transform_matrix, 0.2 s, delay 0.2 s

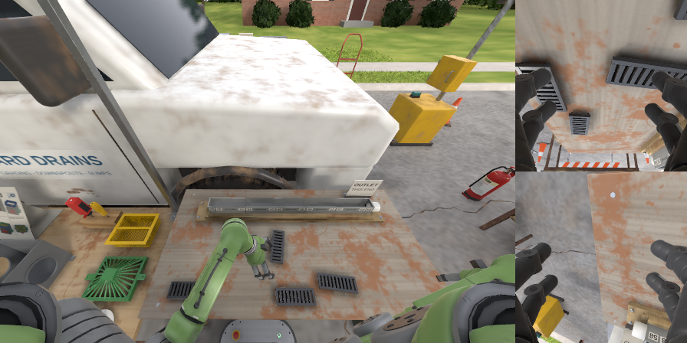R 237 -642 1041, 16 -42 -89, 5 91 -42, 95, tips 19 -55 147, 18 56 147, -18 56 147, -18 -55 147. L 343 -39 931, 0 -42 -91, 100 0 1, 96, tips 19 56 147, 18 -56 147, -18 -55 147, -18 56 147. Base. Head 0 45. Camera 112 -2 1655, 71 0 -71, 0 -100 0
right matrix: -0.986 0.049 0.157 0.237 -0.022 0.906 -0.423 -0.642 -0.163 -0.421 -0.893 1.041; gripper: 0.095; thumb: 0.019 -0.055 0.147; index: 0.018 0.056 0.147; middle: -0.018 0.056 0.147; ring: -0.018 -0.055 0.147
left matrix: 0.006 1.000 0.005 0.343 0.907 -0.003 -0.422 -0.039 -0.422 0.007 -0.907 0.931; gripper: 0.096; thumb: 0.019 0.056 0.147; index: 0.018 -0.056 0.147; middle: -0.018 -0.055 0.147; ring: -0.018 0.056 0.147
base: 0.000 0.000 0.000
head: -0.001 0.786

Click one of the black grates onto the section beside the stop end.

right gripper: 0.096; thumb: 0.019 -0.056 0.147; ring: -0.018 -0.056 0.147
left matrix: 0.002 1.000 -0.004 0.261 0.912 -0.003 -0.409 -0.117 -0.409 -0.003 -0.912 0.910; index: 0.018 -0.055 0.146; ring: -0.018 0.055 0.146
head: 0.001 0.785
